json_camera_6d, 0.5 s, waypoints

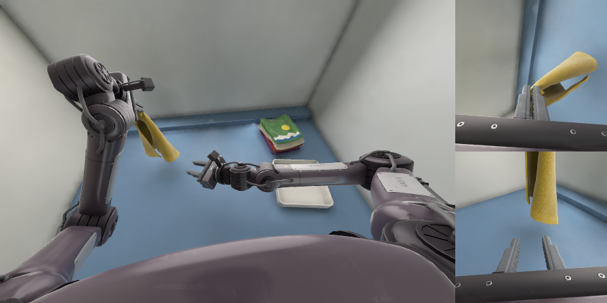R -131 62 578, -83 -7 56, 41 -76 51, 34. L -280 -138 479, -10 -4 99, 15 99 5, 3. Base. Camera 688, 0 -59 -80
{"right": {"position": [-0.131, 0.062, 0.578], "rotation": [-0.382, -0.650, -0.657, 0.409, -0.757, 0.510], "gripper": 0.034}, "left": {"position": [-0.280, -0.138, 0.479], "rotation": [0.983, -0.158, 0.097, 0.153, 0.987, 0.055], "gripper": 0.003}, "base": [0.000, 0.000, 0.000]}

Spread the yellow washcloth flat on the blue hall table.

{"right": {"position": [-0.211, 0.072, 0.558], "rotation": [-0.211, -0.703, -0.679, 0.658, -0.616, 0.434], "gripper": 0.034}, "left": {"position": [-0.281, -0.139, 0.479], "rotation": [0.984, -0.151, 0.095, 0.147, 0.988, 0.055], "gripper": 0.004}, "base": [0.000, 0.001, 0.001]}
